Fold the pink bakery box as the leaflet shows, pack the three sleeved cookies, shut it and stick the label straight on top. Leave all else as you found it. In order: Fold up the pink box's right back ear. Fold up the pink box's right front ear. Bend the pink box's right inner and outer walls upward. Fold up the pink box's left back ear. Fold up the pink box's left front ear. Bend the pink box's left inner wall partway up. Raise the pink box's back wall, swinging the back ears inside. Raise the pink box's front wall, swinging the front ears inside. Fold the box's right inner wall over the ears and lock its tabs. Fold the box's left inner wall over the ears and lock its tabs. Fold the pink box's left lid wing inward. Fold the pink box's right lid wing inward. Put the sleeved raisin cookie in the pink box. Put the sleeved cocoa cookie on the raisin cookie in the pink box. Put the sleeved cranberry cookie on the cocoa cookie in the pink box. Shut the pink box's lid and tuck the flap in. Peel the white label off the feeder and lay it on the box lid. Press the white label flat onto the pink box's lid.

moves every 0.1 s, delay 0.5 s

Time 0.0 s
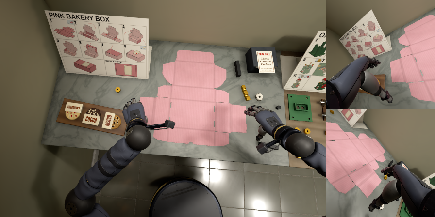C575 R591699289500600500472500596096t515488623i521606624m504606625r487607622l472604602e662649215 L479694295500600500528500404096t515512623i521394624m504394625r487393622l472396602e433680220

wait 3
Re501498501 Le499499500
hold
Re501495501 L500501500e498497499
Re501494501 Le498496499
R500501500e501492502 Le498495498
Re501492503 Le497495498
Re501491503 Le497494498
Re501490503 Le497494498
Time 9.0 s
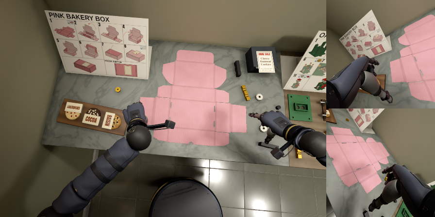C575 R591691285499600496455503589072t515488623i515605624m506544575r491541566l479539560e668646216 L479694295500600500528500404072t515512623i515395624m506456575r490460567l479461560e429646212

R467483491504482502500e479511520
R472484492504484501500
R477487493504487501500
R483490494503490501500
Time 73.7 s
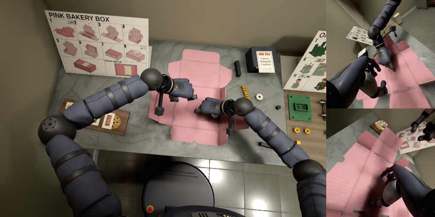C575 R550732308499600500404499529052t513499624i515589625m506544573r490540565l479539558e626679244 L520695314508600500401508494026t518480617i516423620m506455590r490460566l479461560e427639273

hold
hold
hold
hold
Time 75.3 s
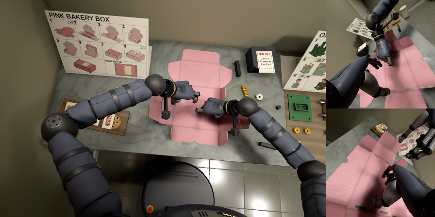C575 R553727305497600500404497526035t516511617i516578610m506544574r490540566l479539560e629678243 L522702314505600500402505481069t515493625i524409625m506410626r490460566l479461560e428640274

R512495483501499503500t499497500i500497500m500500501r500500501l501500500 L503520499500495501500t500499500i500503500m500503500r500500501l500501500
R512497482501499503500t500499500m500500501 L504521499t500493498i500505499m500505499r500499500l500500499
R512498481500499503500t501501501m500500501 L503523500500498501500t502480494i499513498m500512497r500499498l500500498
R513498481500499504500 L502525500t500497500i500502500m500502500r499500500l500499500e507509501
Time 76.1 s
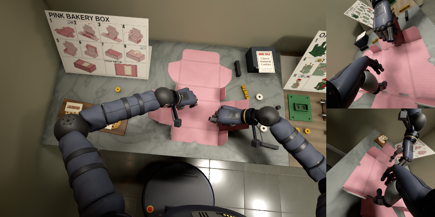C575 R562718294488599502403488520015t517525606i517565608m506544575r491540566l479539560e643673232 L526718313500600499407500464025t515472623i523431625m506433625r490460566l479461559e433647275

R509513493 L500508500
R506516497501500502500l501500500 L500507500
R499516499501500504500 L500506501
R491513501501500506500 L500506500
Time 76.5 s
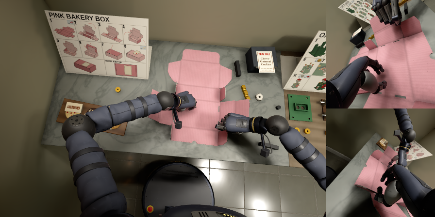C575 R567717287483599502404483520008t517530606i518562606m506543573r490540565l479539559e649671223 L527728313499600499407499463027t515473624i523432625m506431625r490460566l479461559e436651275

R482506502500500503500 L499509500500500500500
R474500504500500499500 L499511500i501498500
R471500506499500496500
R471504506499500495500
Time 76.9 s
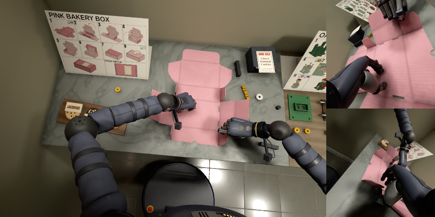C575 R571723283480598503404480520012t517528607i518566607m506543574r490540566l479539560e651670218 L527732313500600499407499463030t515476624i523432625m506430625r490459566l479461560e438653275

R473511505t500501499 L499511499t501496500i500501500m500501500
R476516504500500498500 Lt501490498i499504499m500504499r500500498l500500498
R481521504 Lt501483496i499507499m500507498r500500497
R485522504 Lt502482496l501500497
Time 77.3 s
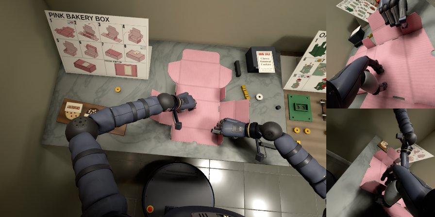C575 R562725284478597503405477519012t517528607i518566607m506544574r490540566l479539560e647675220 L527732313500600500407500463031t515477624i524432625m506430625r490459566l479461560e438653275

R492516502 L500511500r500500497
R500503502 Lt500495499i500499500m500500501r500500497l501499498
R510483500 L496509499t499505502i500495502m500498501l500500498
R519463500 Lt499508503i501493503m500496502r499500497l500500498
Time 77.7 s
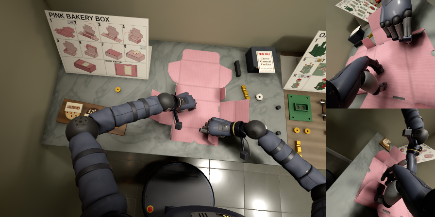C575 R551730285482598503403482519012t518528606i518566607m506544574r490540566l479539560e640680226 L527732313499600500407499463028t515477624i523434624m506433624r490459565l479461558e438653275

R524456504 Lt499510503i501492503m500495502l500500498
R525461510 L496507498t499510503r500499498l500499499
R521470528499500500500 L498497495t499510503i501492502m500496502r500499500l500499500
R515480544499500499500 L501487491499498501500t499509502r500499502l500500502
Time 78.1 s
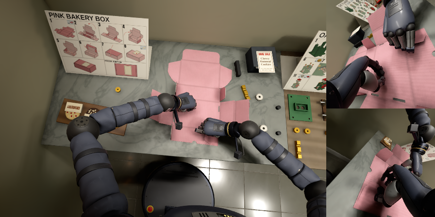C575 R549734285482598503404482519011t518529606i518566607m506544574r490540566l479539560e636682227 L528733314501600500407501463006t517460620i523441622m506438623r491459561l479460556e439654275

R508488552500501497500 L507483489500493500500t500505501m500498501r500500503
R506493554501501496500 L510487485500488500500t500505500i500498500m500498500r500501505l500500503
R505496554501501495500 L514492481500485500500r500501505l500500503
R505497550501502494500 L515494482500483500500r500501503l500500502
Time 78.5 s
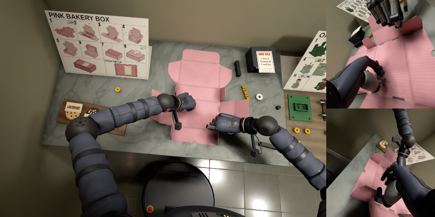C575 R559716288482598503404482519011t518529606i518566607m506544574r490540566l479539560e644675227 L527732313500600500407500463014t516465622i523438624m506434624r490459559l479460553e438654274

R503499531 L515495483500482500500r500500502l500500502
R501500511 L514496484500483500500e511517495
L509497489500489500500
L503498495l501501501
